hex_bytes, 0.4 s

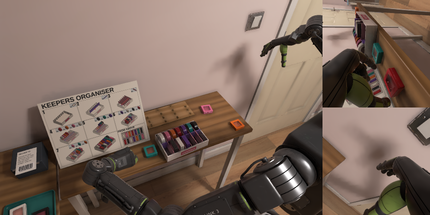R 539 543 909, 0 100 0, -54 0 84, 96, tips 15 -12 123, 21 106 124, 4 106 125, -13 107 122, -28 104 102. L -160 786 510, -19 72 67, -96 0 -28, 45, tips 16 -6 125, 15 -88 126, 7 -43 74, -10 -40 66, -21 -39 60. Base. Camera 1621, 0 69 73, 100 1 0

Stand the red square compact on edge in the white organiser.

8008008008008008000008008008008008008008008008008008008008008008008F67FB8F480080080088B800800800800800800800800800800800800800800800800800800
